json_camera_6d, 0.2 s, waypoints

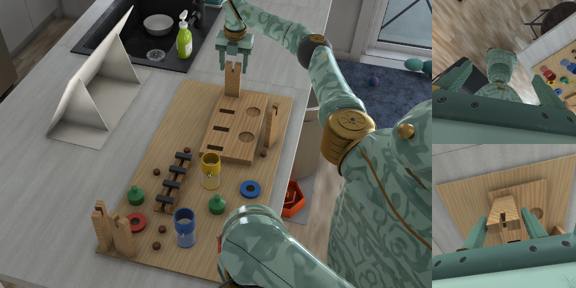R 57 -246 1535, -1 69 72, 97 17 -15, 62. L 45 261 705, 0 70 71, -40 -66 64, 110. Base. Camera 1983, 0 -70 -71
{"right": {"position": [0.057, -0.246, 1.535], "rotation": [0.227, -0.702, 0.675, 0.974, 0.168, -0.152], "gripper": 0.062}, "left": {"position": [0.045, 0.261, 0.705], "rotation": [-0.918, 0.281, -0.279, -0.396, -0.657, 0.642], "gripper": 0.110}, "base": [0.000, 0.000, 0.000]}

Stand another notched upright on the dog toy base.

{"right": {"position": [0.057, -0.264, 1.515], "rotation": [0.228, -0.701, 0.676, 0.974, 0.168, -0.153], "gripper": 0.062}, "left": {"position": [0.045, 0.262, 0.704], "rotation": [-0.918, 0.281, -0.280, -0.396, -0.657, 0.642], "gripper": 0.110}, "base": [0.000, 0.000, 0.001]}
